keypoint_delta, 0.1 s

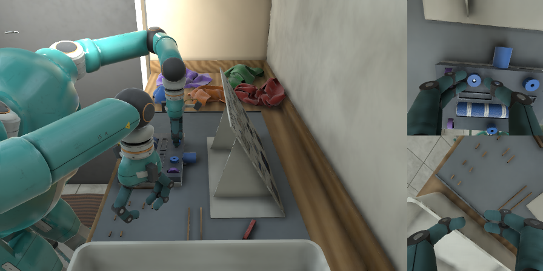R -123 473 524, 0 100 0, 67 0 74, 29, tips 0 -24 130, 12 22 130, -12 22 131. L -90 540 948, 0 100 -1, 4 -1 -100, 30, tips 0 24 146, 12 -24 147, -12 -23 146. Base. Camera 606, 0 49 87, 100 0 0

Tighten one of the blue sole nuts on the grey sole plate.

R500500500496499497503499503t500500500i500500500m500501500 L501500500524500509475499494t500499500i500500499m500500499 B500500500
